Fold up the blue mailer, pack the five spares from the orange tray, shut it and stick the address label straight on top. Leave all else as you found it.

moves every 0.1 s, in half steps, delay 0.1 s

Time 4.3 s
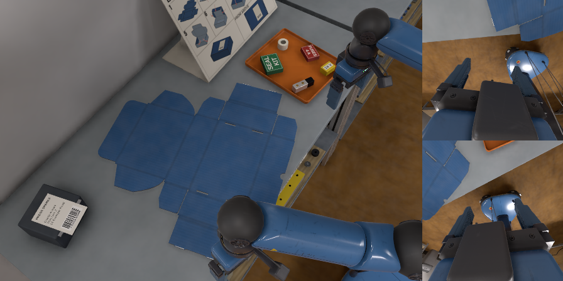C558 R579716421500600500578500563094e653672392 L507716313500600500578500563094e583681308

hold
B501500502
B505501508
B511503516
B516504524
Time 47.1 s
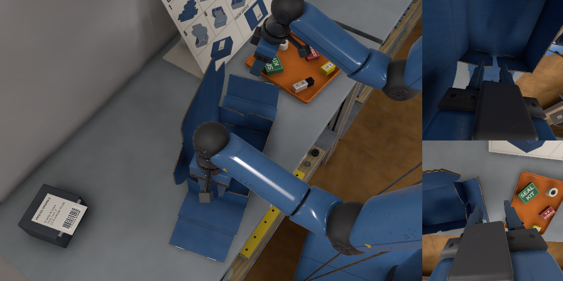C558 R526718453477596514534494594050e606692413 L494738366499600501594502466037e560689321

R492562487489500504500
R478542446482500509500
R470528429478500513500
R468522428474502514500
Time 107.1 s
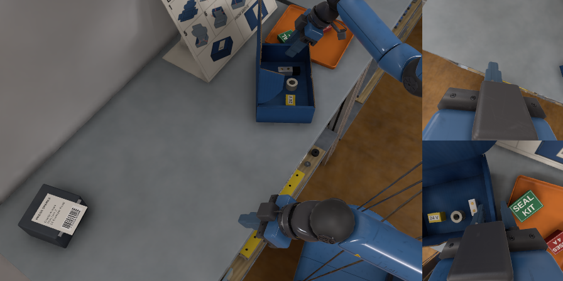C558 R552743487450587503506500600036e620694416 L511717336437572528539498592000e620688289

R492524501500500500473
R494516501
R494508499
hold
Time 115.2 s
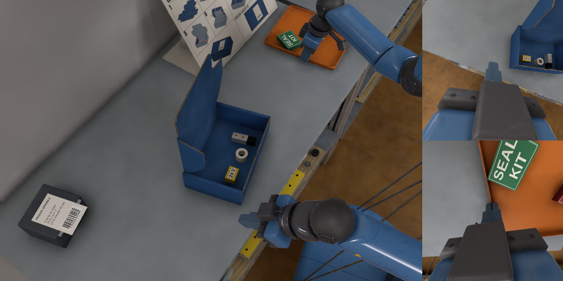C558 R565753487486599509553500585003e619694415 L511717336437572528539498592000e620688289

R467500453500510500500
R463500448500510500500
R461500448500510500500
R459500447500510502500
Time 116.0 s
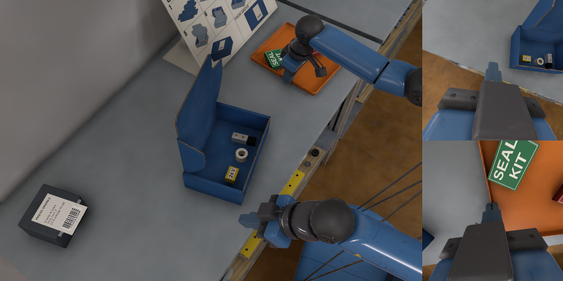C558 R548753463488599512567499574003e620695409 L511717336437572528539498592000e620688289

R478500472500506500500
R490500484
R497500495500500502519
hold
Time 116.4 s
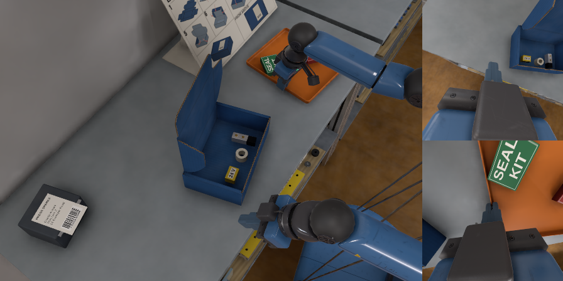C558 R546753460488599512569500573003e619695408 L511717336437572528539498592000e620688289

R500500500500500500500
hold
hold
hold
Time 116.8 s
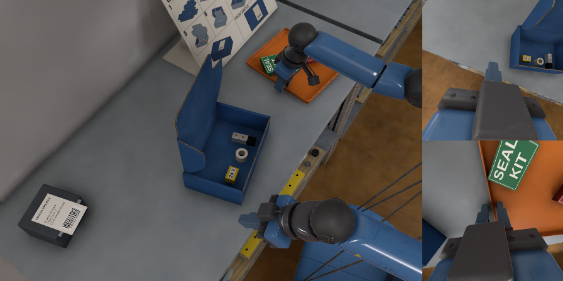C558 R545753460488599512569500573022e619695408 L511717336437572528539498592000e620688289

hold
hold
R502464498
R506432499500498500500
R515428508500486502500
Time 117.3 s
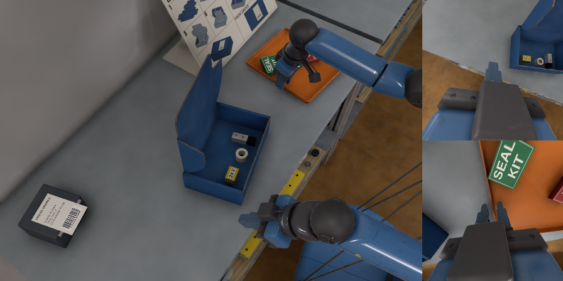C558 R546746460488598512568500573022e620695408 L511717336437572528539498592000e620688289

R523438520501472504500
R530452531501466506500
R535466538501464506540
R540476540501464504540
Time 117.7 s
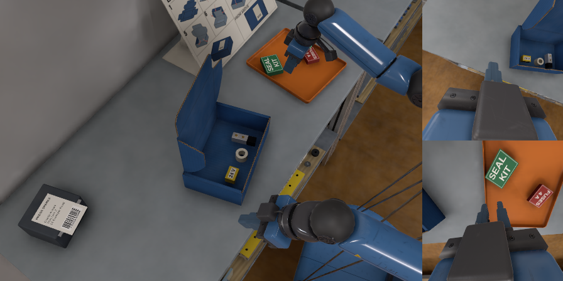C558 R552734466480598509548502588022e622695408 L511717336437572528539498592000e620688289

R542482541501466504540
R542484543501466506540
R540488542501466506540
R540490542501466504534
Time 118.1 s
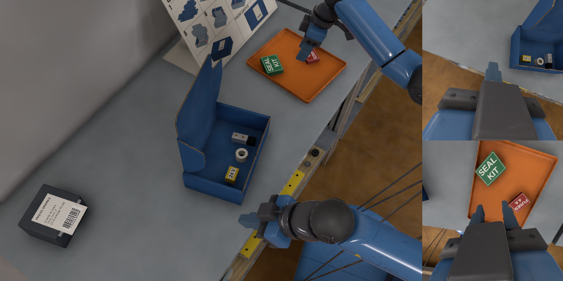C558 R562731475474597504523503597056e622695411 L511717336437572528539498592000e620688289

R540492542501464504500
R540496542503464507500
R538500540503466507500
R535506538501466504500
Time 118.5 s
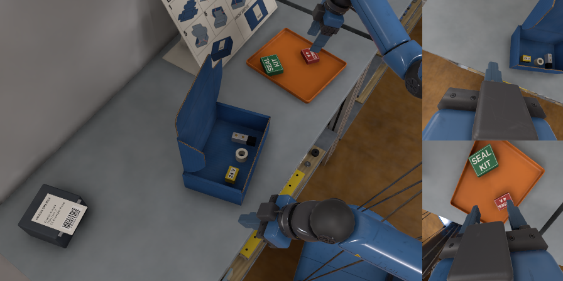C558 R571730485469595497496501600062e622694416 L511717336437572528539498592000e620688289

R529516533501466504500
R517532525501468504500
R506542515501472504500
R499528506502484502500
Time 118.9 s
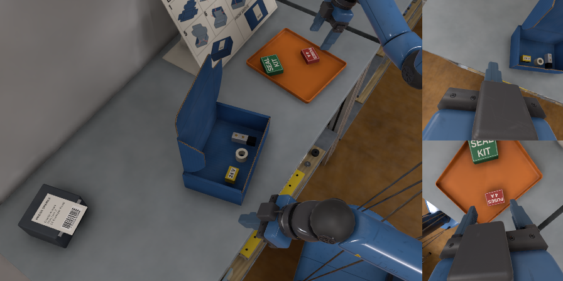C558 R575737491468594490471500596075e621693422 L511717336437572528539498592000e620688289

hold
R500500500
hold
R500504500
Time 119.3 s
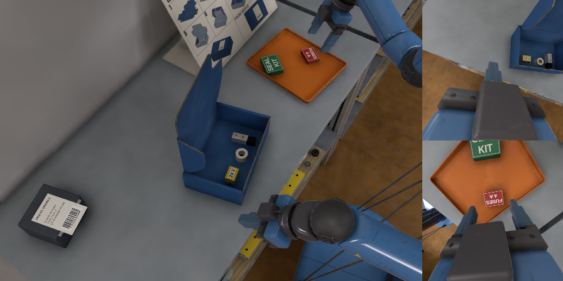C558 R575738491468594490469500595075e621693422 L511717336437572528539498592000e620688289

R492528499500502500500
R482554497500504500500
R480558497
R484546496
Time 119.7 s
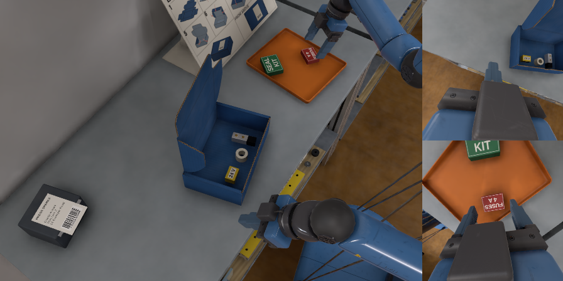C558 R572747490468594490471500596075e620693422 L511717336437572528539498592000e620688289

R488530496
R492518499
R498508500
R500502500
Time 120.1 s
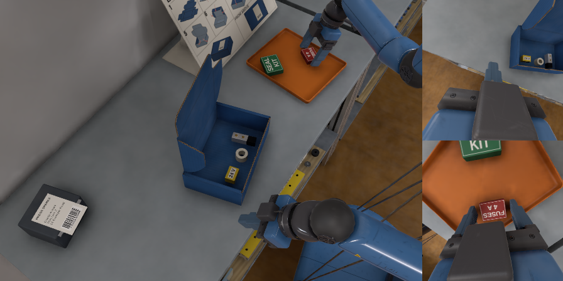C558 R570752490468594490471500596075e620693422 L511717336437572528539498592000e620688289

hold
R500500500500500500473
hold
hold
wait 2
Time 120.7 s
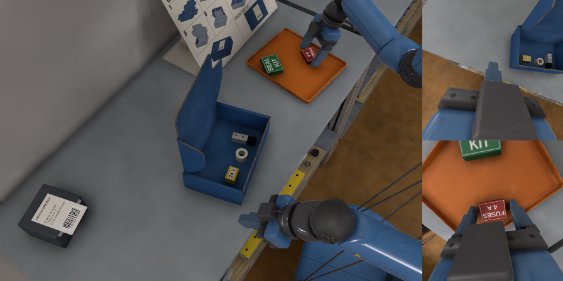C558 R570752490468594490471500596064e620693422 L511717336437572528539498592000e620688289

hold
hold
hold
R502472498
R499444496500504500500
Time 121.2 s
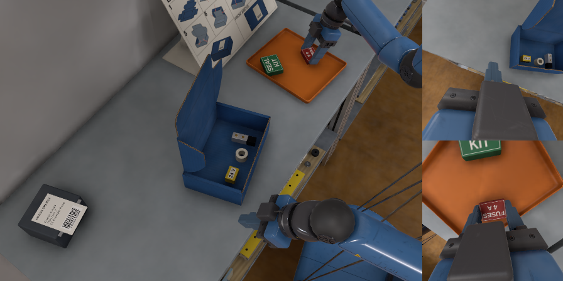C558 R570750490468594491471500596054e620693422 L511717336437572528539498592000e620688289

R478438474500510500500
R455444447500514500500
R439458432500518500500
R430474427498518502500
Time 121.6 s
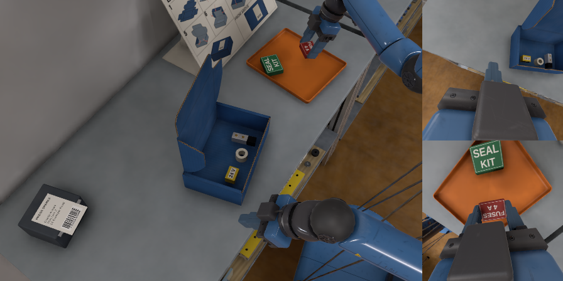C558 R563739482467594494480499598054e621694415 L511717336437572528539498592000e620688289

R424482424498516502500
R424484424500516502500
R427484422500516502500
R427484422500516502500
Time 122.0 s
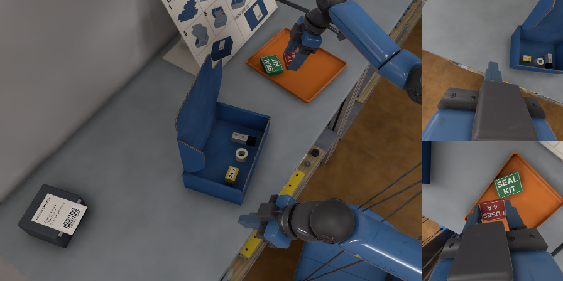C558 R545734463466594499495499600054e621695409 L511717336437572528539498592000e620688289

R427484422500516500500
R427484422500514500500
R426484424498514502500
R426486424498516502500
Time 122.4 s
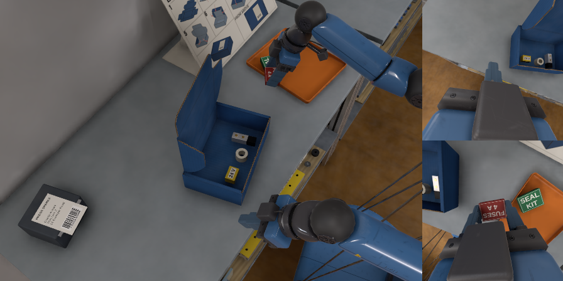C558 R529731445466594503507499600054e617694408 L511717336437572528539498592000e620688289

R429488423500516500500
R427490422500516500500
R427498422498516502500
R427506422498518502500
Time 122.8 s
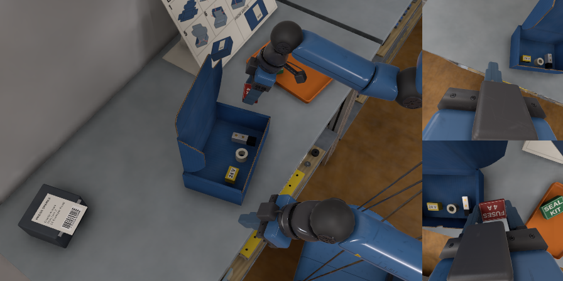C558 R512729428467594507520499598054e608693407 L511717336437572528539498592000e620688289

R430520425500518500500
R435536432500516500500
R453560450500514502500
R472578472500512502500
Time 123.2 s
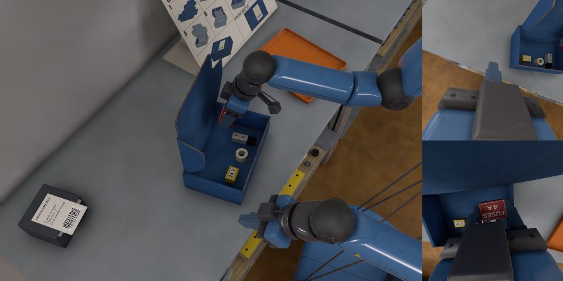C558 R499735414468594511531499595054e597690404 L511717336437572528539498592000e620688289

R488572488
R496556499
R499540504
R502528502500500500513
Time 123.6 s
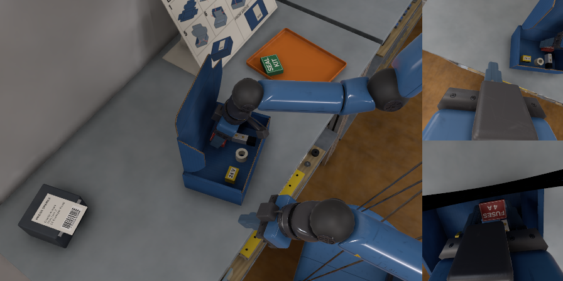C558 R496750411468594512535500594054e595689403 L511717336437572528539498592000e620688289

R502514500
hold
hold
hold
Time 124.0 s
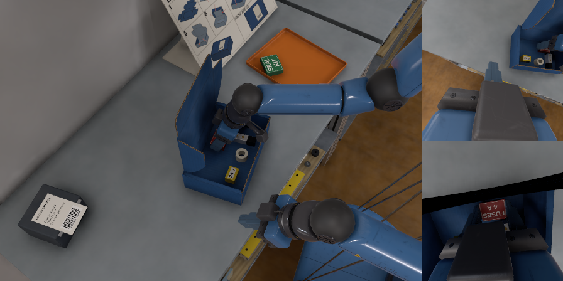C558 R496753412468594512535500594059e595689403 L511717336437572528539498592000e620688289

hold
hold
hold
R507462497
R513424496
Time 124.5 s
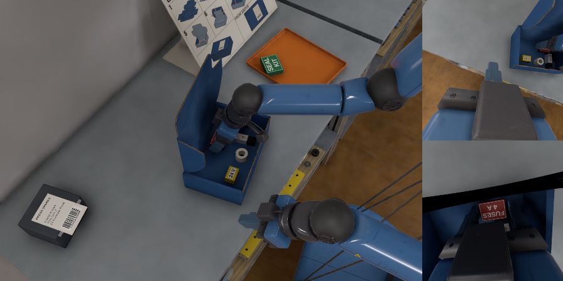C558 R497747411468594512535500594067e596689403 L511717336437573528539498592000e620688289

R510404498
R508404503500498500500
R520426529500486502500
R539456561499474506500
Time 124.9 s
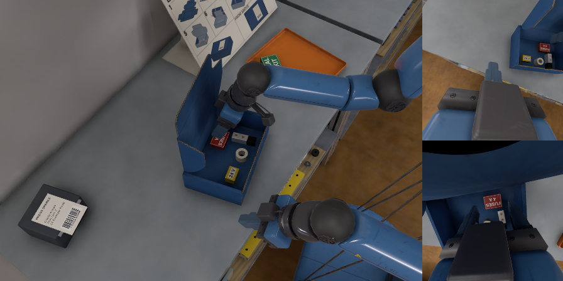C558 R500730414466594511530500595067e598690404 L511717335437572528539498592000e620688289

R553482579499470508500
R558500586499470508527
R558508588499470506500
R556510587501470506500
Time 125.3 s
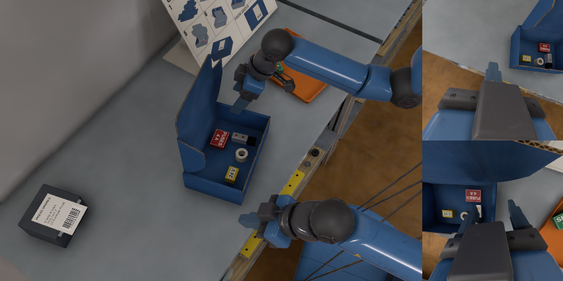C558 R514729435459591500504502600067e610693408 L511717336437572528539498592000e620688289

R554508587501472506500
R556508587499474506500
R558506588499474506500
R560506586501472506500
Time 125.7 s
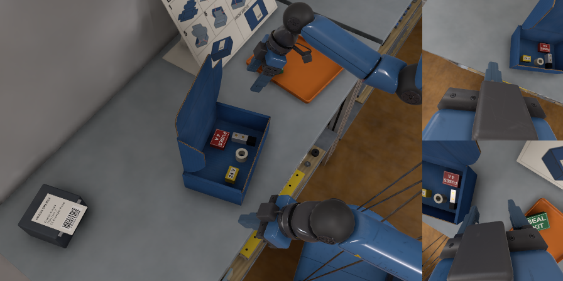C558 R525731452456589491486503599077e615694412 L511717336437572528539498592000e620688289

R558506586501474506500
R558506586501474506500
R560510586501474506500
R557514581499474506500
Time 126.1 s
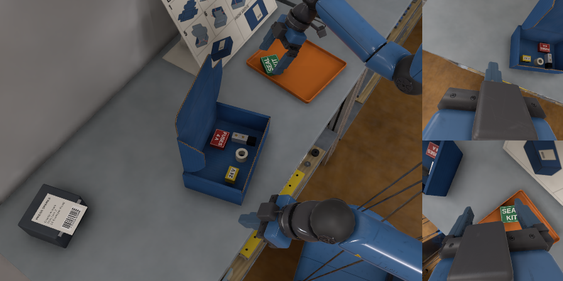C558 R538732471453587482465501594094e615693420 L511717336437572528539498592000e620688289

R545528565499474506500
R529538549501478504500
R514526526502488502500
hold
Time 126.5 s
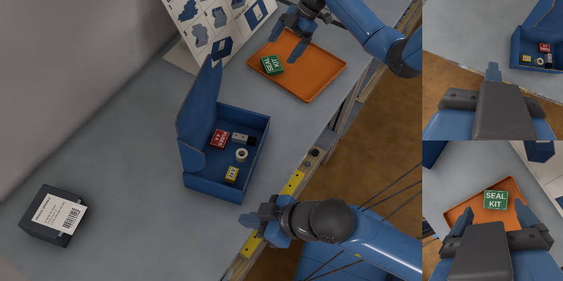C558 R545739482454585474451500587094e613690429 L511717336437572528539498592000e620688289

hold
hold
hold
hold
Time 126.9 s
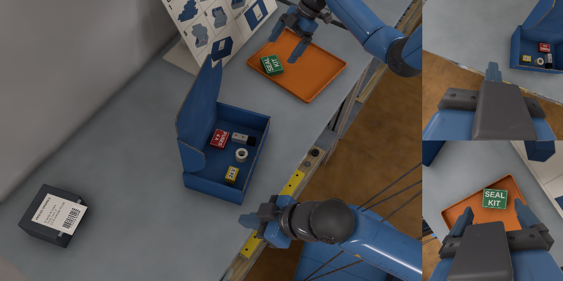C558 R545738482454585474451500587094e613690428 L511717336437572528539498592000e620688289

R500500502
R500500502500498500500
hold
hold
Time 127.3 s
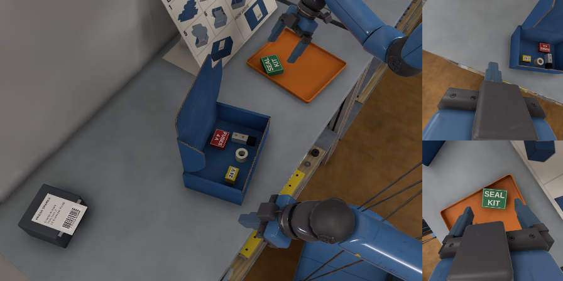C558 R545739483454585474450500587094e613690429 L511717336437572528539498592000e620688289

hold
R484526496500502500500
R469550493500504500500
R469552489
R475542488
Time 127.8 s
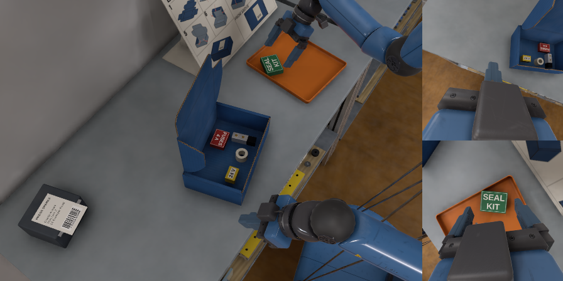C558 R541746482454585474452500588094e611689429 L511717336437572528539498592000e620688289

R485530492
R491518495
hold
hold
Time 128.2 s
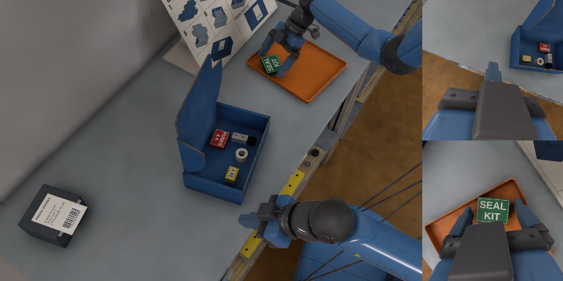C558 R538752480454585474452500588094e610689430 L511717336437572528539498592000e620688289

R500500500500500500469
hold
hold
hold
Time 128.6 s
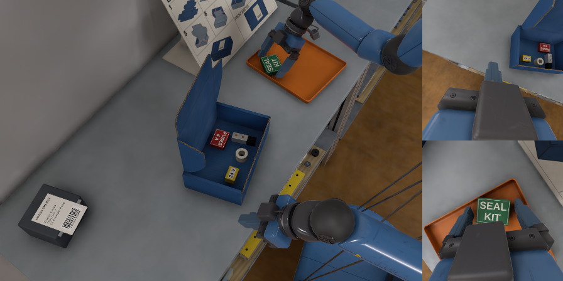C558 R538752480454585474452500588094e610689430 L511717336437572528539498592000e620688289

hold
hold
hold
hold
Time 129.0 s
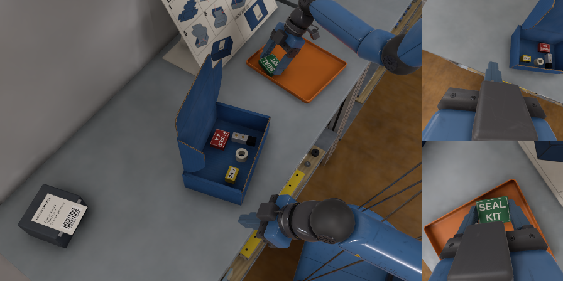C558 R538752480454585474452500588068e610689430 L511717336437572528539498592000e620688289

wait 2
R504474501
R504448499500504500500
R491436478500510498500
R477434452500516498500
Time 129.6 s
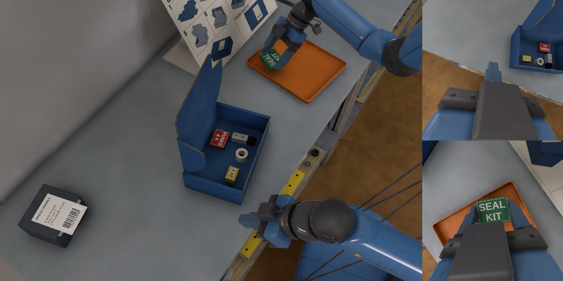C558 R537742478453585477455500590068e611690426 L511717336437572528539498592000e620688289

R464444432502520498500
R453458420502520500500
R450470416500520500500
R452478414500520500500
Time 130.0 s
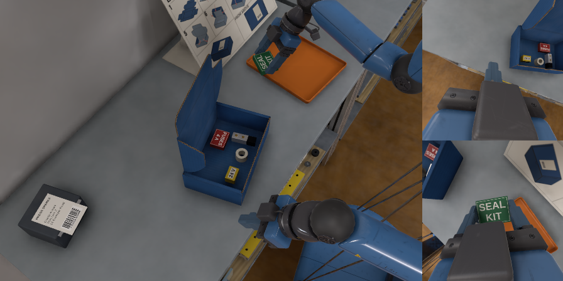C558 R527732459451586487472499596068e614693416 L511717336437572528539498592000e620688289

R453482412500522500500
R453484412500522500500
R453486412500520498500
R455490410498520498500
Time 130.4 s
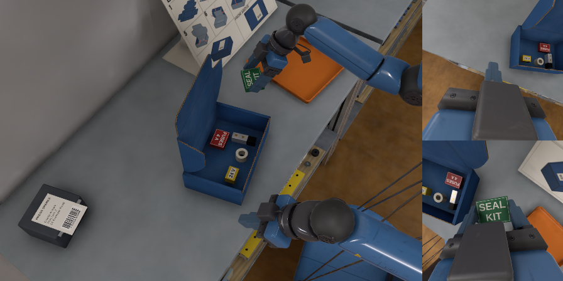C558 R517729442450587495487498599068e616694409 L511717336437572528539498592000e620688289

R455494412498522498500
R455498412498524498500
R455500410499524496500
R455506410499522496500
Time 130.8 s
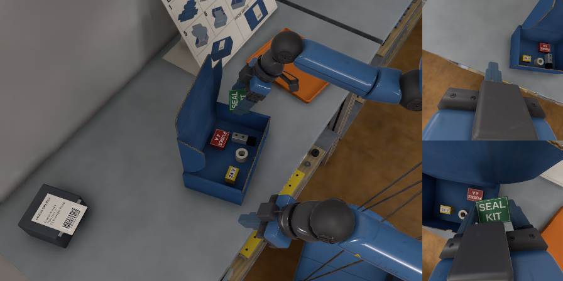C558 R507728421453588503505499600068e612694405 L511717336437572528539498592000e620688289

R455512412497522495500
R457520413497522493500
R458530417497522493500
R459542423497522495500
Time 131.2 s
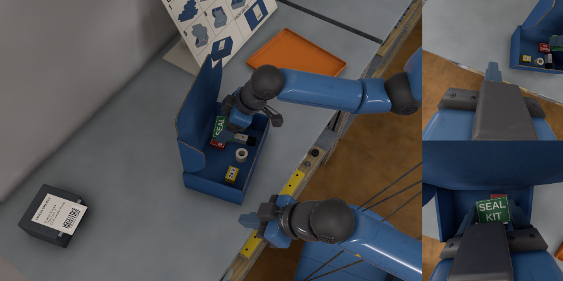C558 R497733402458590510522500598068e601691401 L511717336437572528539498592000e620688289

R467556436499520496500
R475566454499516496500
R485562476498510498500
R497550491498506500500
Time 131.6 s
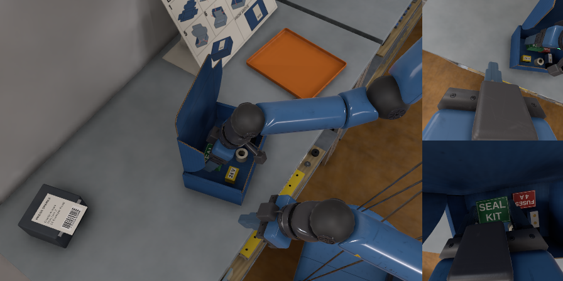C558 R491747391462591515534499594068e592688396 L511717336437572528539498592000e620688289

R502536498
R502524500500500500514
R500512502
hold
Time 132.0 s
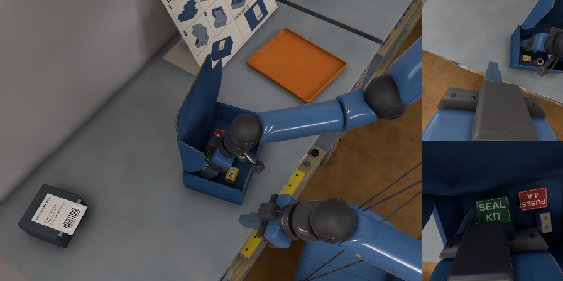C558 R491751391461591515535500594068e592687396 L511717336437572528539498592000e620688289

hold
hold
hold
hold
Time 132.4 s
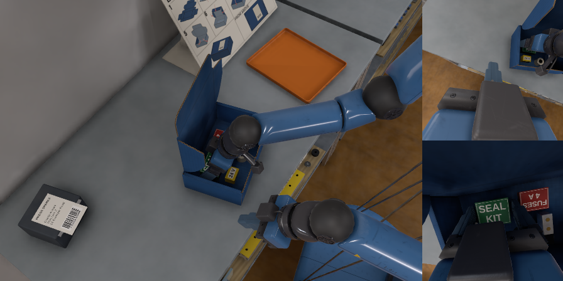C558 R491753391462591515535500594082e591687396 L510717336437573528539498592000e620688289

hold
hold
hold
R500500498
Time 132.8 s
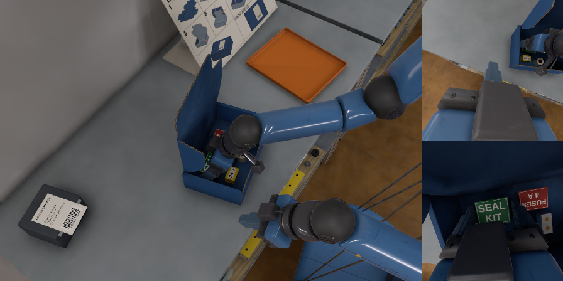C558 R491752391462591515535500594082e591687396 L511717336437572528539498592000e620688289

hold
hold
R502498500
hold
R502494500
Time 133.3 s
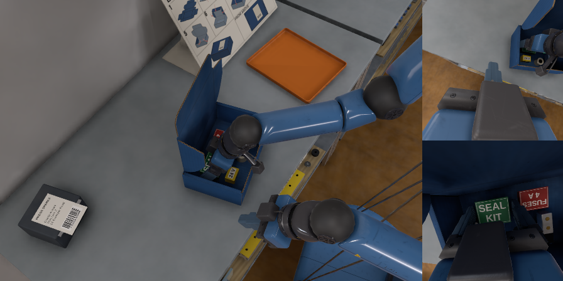C558 R491752391462591515535500594082e592687396 L511717336437572528539498592000e620688289

R509470497
R517440492
R530424488
R543420484
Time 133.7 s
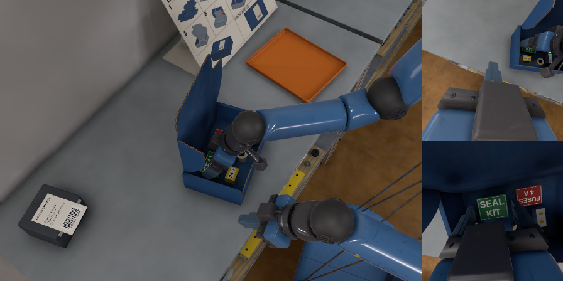C558 R495741389462591514535500594082e596689396 L511717336437573528539498592000e620688289

R551422481
R551426481500500500500
R525430498499492506500
R494434515500484510500
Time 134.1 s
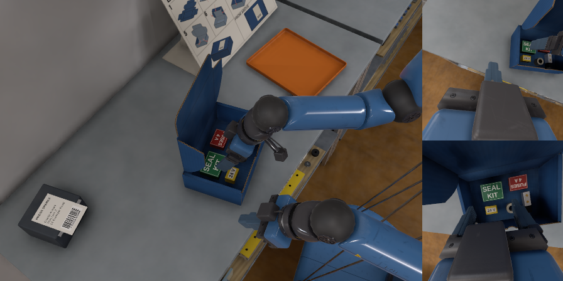C558 R504726386461591514534501594082e603692397 L511717336437572528539498592000e620688289

R480436523500482512500
R478438523500482514500
R488462514501488508500
R497488506
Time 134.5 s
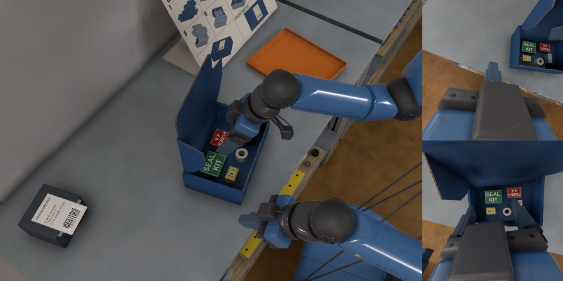C558 R501712391451587508520503598082e603692398 L511717336437572528539498592000e620688289

hold
hold
B500500499
B496499491
